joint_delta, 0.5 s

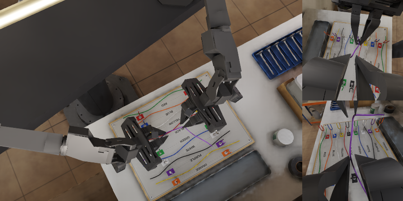R joints 45 46 63 41 35 112, 482 57 889, 19 71 -68, 98 -12 14, 11. L joints 29 31 72 30 62 93, 499 120 945, 3 -52 -85, -96 22 -17, 11. Camera 578 -54 1692, -24 18 -95, 63 78 -1

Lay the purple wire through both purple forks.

R501503496496500506489
